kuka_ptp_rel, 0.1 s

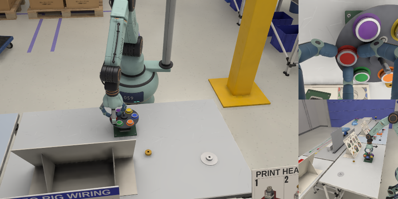R joints 9 16 114 2 42 -77, 416 -69 75, 0 0 -100, 40 92 0, 34, tips 0 -27 132, 21 11 132, -21 12 132. Torso joints 268. Base. Camera 1454 64 990, -79 2 -61, 1 100 2

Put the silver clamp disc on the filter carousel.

PTP_REL {A1 0.03, A2 -1.12, A3 -0.57, A4 -0.04, A5 1.69, A6 0.03}
GRIP(35.4)
SET_middle({middle_x -1.2, middle_y 1.0, middle_z 0.2})
